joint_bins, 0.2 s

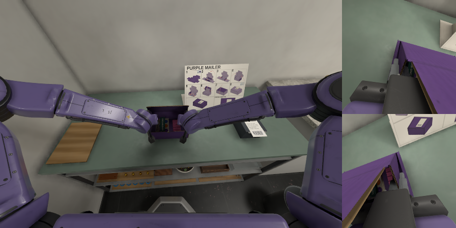R joints 127 24 48 121 -101 -66 132, 520 -78 959, 65 1 -76, -9 -99 -8, 6. L joints 132 26 42 124 -102 -61 131, 521 113 959, 64 2 -77, 11 -99 6, 6. Torso joints 742. Base. Head 0 49. Camera 128 0 1455, 66 0 -75, 0 -100 0

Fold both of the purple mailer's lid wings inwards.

128 128 128 129 127 128 128 50 128 128 128 128 128 128 128 0 128 128 128 128 128 128
